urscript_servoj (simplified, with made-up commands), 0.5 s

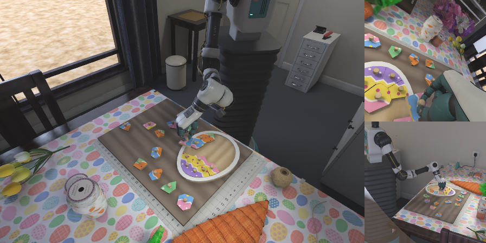R joints 20 8 83 -27 -88 68, 489 -384 96, -1 0 -100, 31 -95 0, 1, tips 15 35 125, 16 59 126, 6 44 70, -10 41 62, -21 40 56. Torso joints 395. Base. Camera 1073 -476 723, -73 9 -67, 12 99 0
servoj([0.3426, 0.1393, 1.4431, -0.4735, -1.5418, 1.1794])
rq_move(253)
set_thumb([0.015, 0.035, 0.125])
set_index([0.016, 0.059, 0.126])
set_middle([0.006, 0.044, 0.070])
set_ring([-0.010, 0.041, 0.062])
set_little([-0.021, 0.040, 0.056])
set_torso([0.395])
set_base([0.000, 0.000, 0.0000])

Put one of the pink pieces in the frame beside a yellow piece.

servoj([0.3893, 0.0386, 1.4298, -0.3043, -1.2572, 0.5759])
set_thumb([0.016, 0.040, 0.123])
set_index([0.017, 0.055, 0.125])
set_middle([0.006, 0.044, 0.069])
set_base([0.000, 0.000, 0.0002])
